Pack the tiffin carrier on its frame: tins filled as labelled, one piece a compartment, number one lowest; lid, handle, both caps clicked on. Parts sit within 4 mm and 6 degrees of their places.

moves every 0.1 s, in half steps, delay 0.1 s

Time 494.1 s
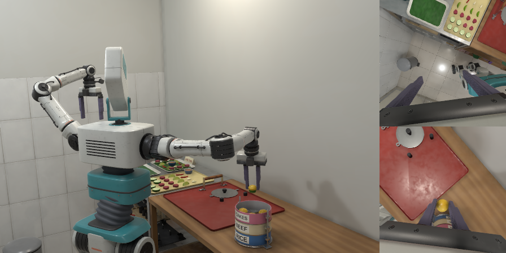C509 R570640658506599515594500465039e529574586 L361569767500600500587500451128e316525712

R487482400500490502500
R487488404498492502500
R489498418498494500500
R491508437500496500500
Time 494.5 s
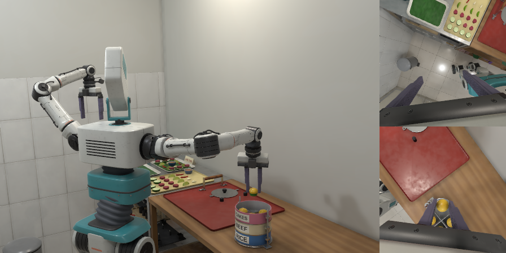C509 R567637635505599515596500473039e511568571 L361569767500600500587500451128e316525712

R497516459
R498518480
R499512492
hold
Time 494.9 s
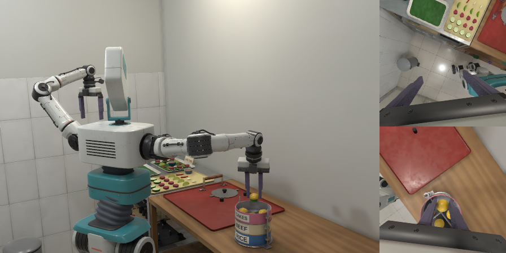C509 R566640629504599516596500474039e507567569 L361569767500600500587500451128e316525712

hold
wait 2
R500516502500498500500e504510500
R500534502
R502546500
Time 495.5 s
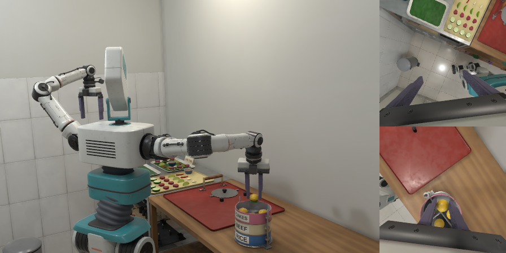C509 R566642629504599515597500474039e507568569 L361569767500600500587500451128e316526712

R500550498
R500542500
R500528500
R500514500
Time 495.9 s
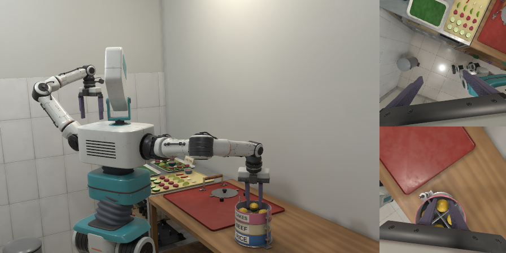C509 R566652629504599516597500474039e509569570 L361569767500600500587500451128e316526712

hold
hold
R498502500500500500503
hold
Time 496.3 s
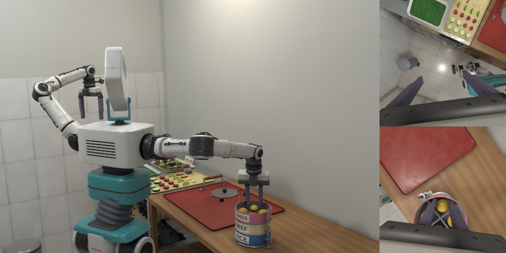C509 R566653629504599515597500474039e509569570 L361569767500600500587500451128e316526712

R498488498
R500468496
R499448494
R499436492e487498492
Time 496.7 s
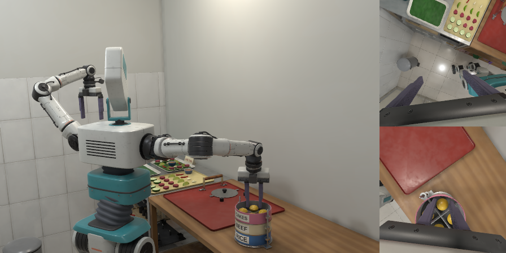C509 R566649628504599516597500474042e508569569 L361569767500600500587500451128e316526712

R496438504
R495452526
R492472555498494502500
R488492587496488502500
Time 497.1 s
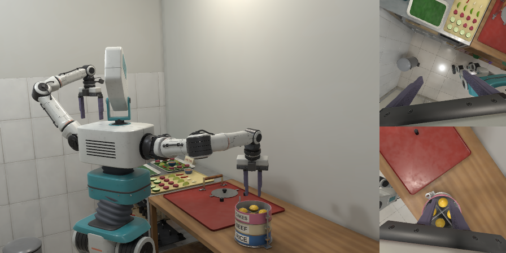C509 R565637631504599515597500475042e507568569 L361569767500600500587500451128e316525712

R486506605496484500500
R483514609496482500500
R482518607496480500500
R484520607498480500500
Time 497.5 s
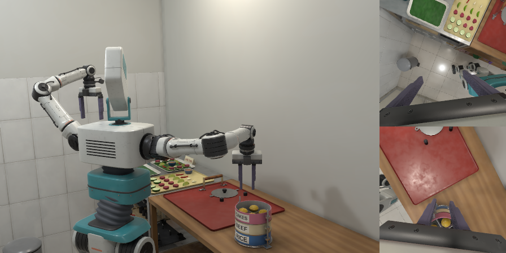C509 R561639657502599512599499489042e525572582 L361569767500600500587500451128e316525712

R486522607498482500500
R486524605496482498500
R484524605496480498500
R484524605498480500500
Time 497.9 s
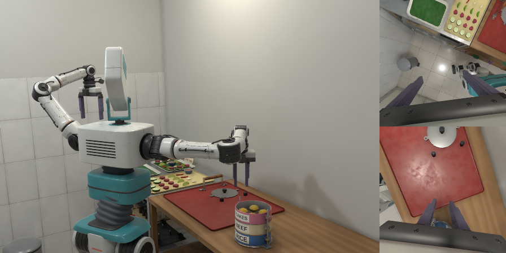C509 R557644680501600509600499504042e539584602 L361569767500600500587500451128e316525712

R484526607498480500500e536548605
R484528607496480498500
R484526605496480498500
R484528605496480500500
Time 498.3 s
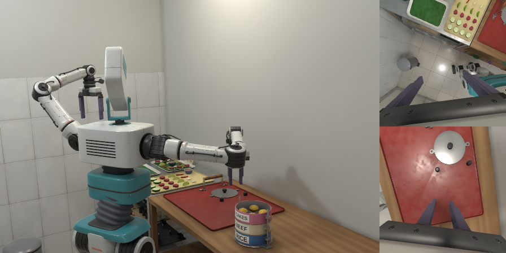C509 R554650704500600506598499519042e545594626 L361569767500600500587500451128e316525712

R486528605498480500500
R484532603498480498500
R486532605498480498500
R486532605498480498500
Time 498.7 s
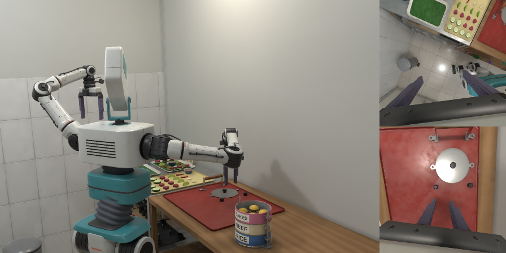C509 R550656724499600503595500532042e544599645 L361569767500600500587500451128e316525712

R486532603498482498500
R486534601498482498500
R487532591498484498500
R491528577500490498500
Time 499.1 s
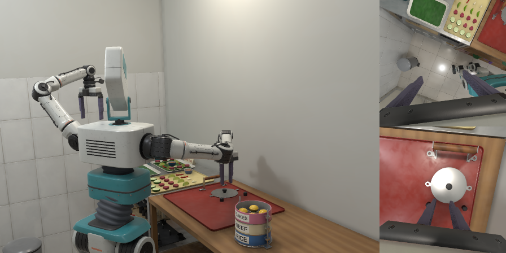C509 R547663746499600500589501545042e536600669 L361569767500600500587500451128e316525712

R493524558500494498500
R498520538
R500514520
hold
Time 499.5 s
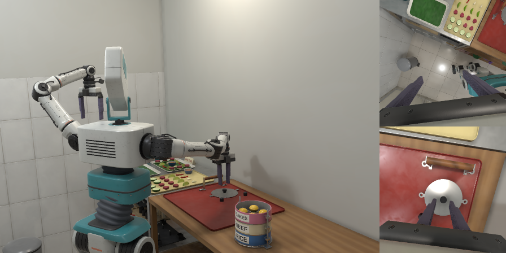C509 R545668757500600499587501549042e526599685 L361569767500600500587500451128e316525712

R502500502502500500500
hold
hold
hold
R502514498500500500496
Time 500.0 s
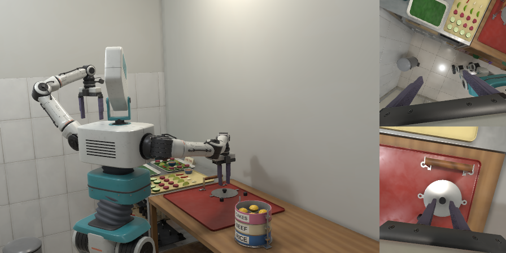C509 R545668757500600500587500549042e525599685 L361569767500600500587500451128e316525712

R503528494
R502540496500502500500
R502544498
R500536500
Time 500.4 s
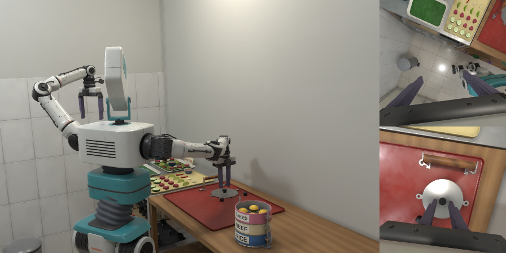C509 R546673757500600500588500548038e525602685 L361569767500600500587500451128e316525712

R500524498
R500512500
hold
hold
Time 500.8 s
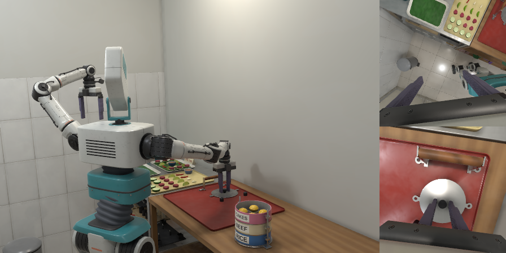C509 R546679757500600500588500548038e523604686 L361569767500600500587500451128e316525712

hold
R500500500500500500462
hold
hold
hold
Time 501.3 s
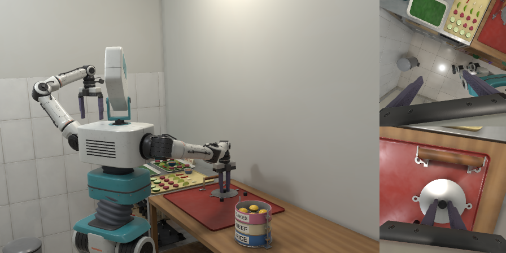C509 R546679757500600500588500548026e523604686 L361569767500600500587500451128e316525712

hold
hold
R500488498
R500468496
R502450480500504500500
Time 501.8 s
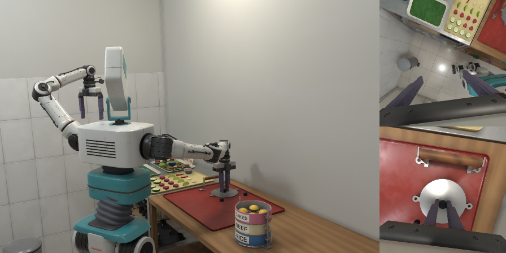C509 R546676756500600500588500548025e525603685 L361569767500600500587500451128e316525712

R504442448500510500500
R507442420500518502500
R509448406500526502500
R507452402500532502500
